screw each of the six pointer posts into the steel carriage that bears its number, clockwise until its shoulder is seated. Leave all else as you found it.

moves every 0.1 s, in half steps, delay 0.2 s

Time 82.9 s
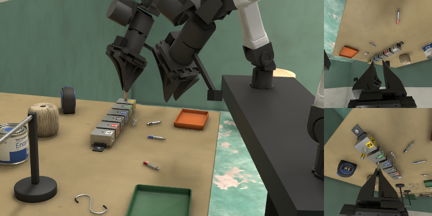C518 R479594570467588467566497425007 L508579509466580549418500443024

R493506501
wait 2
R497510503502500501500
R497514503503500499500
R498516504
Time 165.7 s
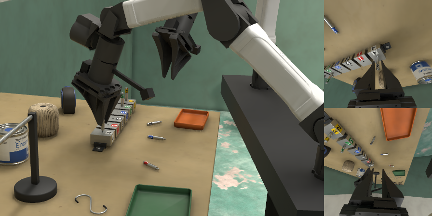C518 R508580557468580448583497444024 L470598520471595510467500406018

L497486507505474504500
L497492507498556504500
L497494507496606505500
L496494509496622505500
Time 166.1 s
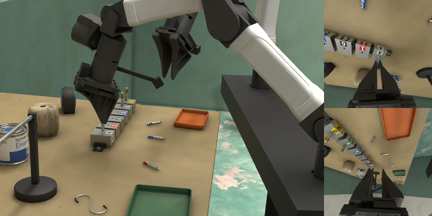C518 R508580557468580448583497444024 L471597520470595500508502400007

L496492509496626505500
L495488511498626506500
L497486512497622507500
L497486512494606508511
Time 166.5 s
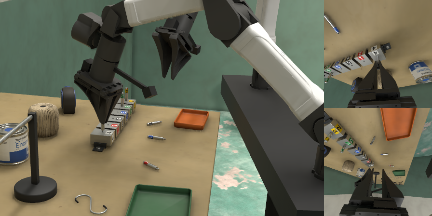C518 R508580557468580448583497444024 L470598520476595518433497425007

L497490507498530506500
L496494505501448503500
L498500504507394499500
L502498501510378498500
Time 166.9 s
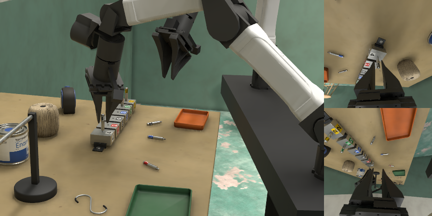C518 R508580557468580448583497444024 L470597520483595525408494460018

L502488501510376498500
L499478502509376500500
L497476501510378502500
L497482503510396502482
